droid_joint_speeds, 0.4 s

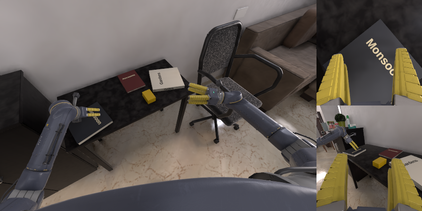R joints 17 47 -30 88 -51 62 -104, 568 -245 182, 33 94 1, 93 -32 -20, 96. L joints 13 30 -13 105 51 -95 -131, 600 363 45, 52 2 -85, 3 -100 0, 110. Camera 93 -10 736, 59 -8 -80, -14 -99 0

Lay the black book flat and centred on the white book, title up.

[-0.31, -0.23, -0.01, 0.27, 0.22, -0.61, 0.53, 0.36, -0.04, 0.00, -0.04, -0.11, -0.10, 0.20, -0.09, 0.00]
